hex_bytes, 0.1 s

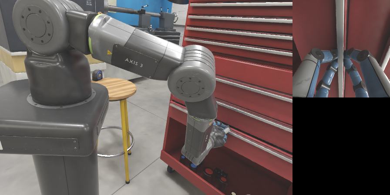R 397 423 679, 73 0 69, 48 -71 -52, 8, tips 0 -12 145, 11 2 146, 1 11 145, -9 -1 145. Camera 1035, 3 40 92, 100 -8 0

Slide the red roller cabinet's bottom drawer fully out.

800800782800800800FFF800800800800800800800800800800800800
